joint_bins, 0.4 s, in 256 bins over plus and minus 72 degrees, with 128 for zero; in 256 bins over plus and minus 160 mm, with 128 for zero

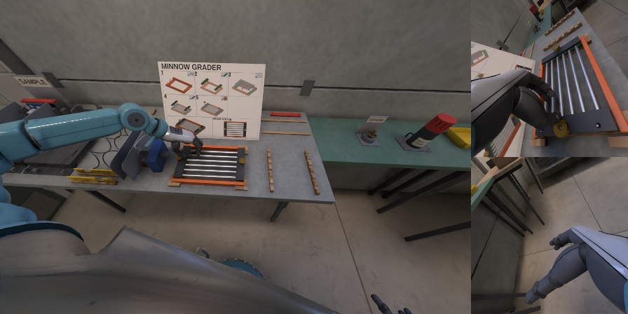R joints -29 73 -54 123 -49 -75 -132, 212 -399 782, 84 22 -49, 0 -91 -42, 96, tips 15 -12 123, 21 106 124, 4 106 125. L joints 50 76 -61 110 90 -43 -25, 437 310 902, 1 -1 -100, -64 77 -1, 33, tips 15 -28 122, 24 -76 126, 7 -76 126. Torso joints 321. Base. Head 18 52. Camera 135 23 1370, 58 20 -79, 32 -95 0

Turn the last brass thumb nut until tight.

128 128 128 128 128 128 128 255 128 128 128 128 128 128 128 128 128 125 135 127 133 123 135 139 120 128 134 129 128 128 128 128 128 128 128 128 128 128 128 128
